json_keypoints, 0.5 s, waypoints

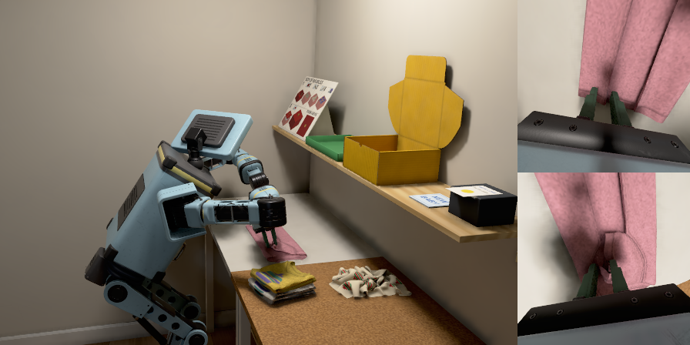R 437 -146 833, 26 0 -97, 97 0 26, 23. L 497 105 828, 26 0 -97, -97 1 -26, 24. Base. Camera -101 -1978 1636, 24 94 -25, 97 -25 1
{"right": {"points": [405.4, -145.7, 948.5, 416.0, -146.2, 827.0, 457.5, -146.0, 838.2]}, "left": {"points": [465.8, 104.9, 944.1, 475.8, 105.1, 822.6, 517.8, 104.7, 833.8]}, "base": [0.0, 0.0, 0.000]}

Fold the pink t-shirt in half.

{"right": {"points": [410.8, -145.9, 954.1, 400.8, -146.5, 832.6, 443.5, -146.4, 836.7]}, "left": {"points": [473.6, 104.1, 949.7, 462.5, 104.2, 828.3, 505.8, 103.8, 832.1]}, "base": [-0.7, -0.1, 0.000]}
